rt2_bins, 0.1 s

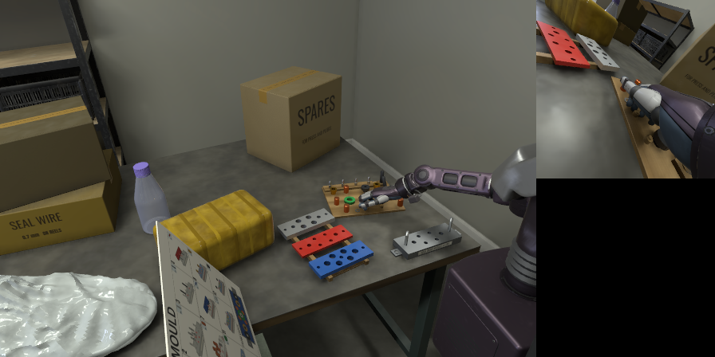R 628 -59 4, 0 29 -96, 66 72 21, 0, tips 54 80 67, 20 68 88, 5 72 94, -12 68 89, -26 57 76. Base. Camera -256 405 741, 84 -14 -52, -20 -98 -7

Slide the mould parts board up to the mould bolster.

0 121 124 128 128 128 128 255 128 128 128 128 128 128 128 128 128 128 127 128 128 128 128 128 128 128
